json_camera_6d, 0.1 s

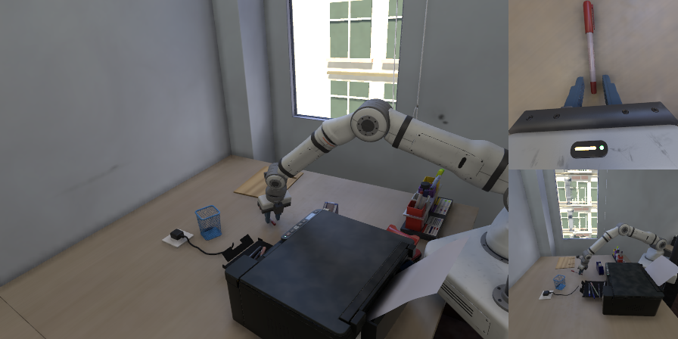R 68 181 1392, -4 72 70, 93 -24 29, 30. Base. Camera 785, -9 -90 -43
{"arm": {"position": [0.068, 0.181, 1.392], "rotation": [-0.374, -0.657, 0.655, 0.927, -0.237, 0.292], "gripper": 0.030}, "base": [0.000, 0.000, 0.000]}

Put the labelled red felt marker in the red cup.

{"arm": {"position": [0.069, 0.188, 1.396], "rotation": [-0.374, -0.658, 0.654, 0.927, -0.236, 0.292], "gripper": 0.030}, "base": [0.000, 0.000, 0.000]}
